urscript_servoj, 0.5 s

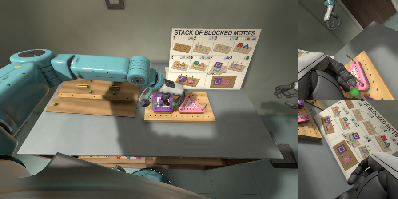R joints 79 71 -76 70 123 -56 -60, 556 -452 121, 8 9 -99, 71 69 12, 9, tips 18 30 107, 18 64 107, 7 43 74. L joints 83 33 -88 113 62 -45 17, 449 -15 107, 6 -13 -99, -36 92 -14, 23, tips 15 -26 125, 24 -63 125, 6 -65 125. Torso joints 258. Base. Head 14 55. Camera 158 17 521, 56 14 -82, 24 -97 0
servoj([1.3816, 1.2338, -1.3191, 1.2150, 2.1469, -0.9704, -1.0449]) # right
rq_move(230) # right
set_thumb([0.018, 0.030, 0.107]) # right
set_index([0.018, 0.064, 0.107]) # right
set_middle([0.007, 0.043, 0.074]) # right
servoj([1.4490, 0.5793, -1.5431, 1.9766, 1.0769, -0.7792, 0.2952]) # left
rq_move(195) # left
set_thumb([0.015, -0.026, 0.125]) # left
set_index([0.024, -0.063, 0.125]) # left
set_middle([0.006, -0.065, 0.125]) # left
set_torso([0.258])
set_base([0.000, 0.000, 0.0000])
set_head([0.2443, 0.9603])

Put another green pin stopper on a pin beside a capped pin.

set_thumb([0.018, 0.029, 0.107]) # right
set_middle([0.007, 0.044, 0.073]) # right
rq_move(198) # left
set_thumb([0.015, -0.028, 0.125]) # left
set_index([0.024, -0.066, 0.125]) # left
set_middle([0.006, -0.066, 0.125]) # left
set_head([0.2427, 0.9601])
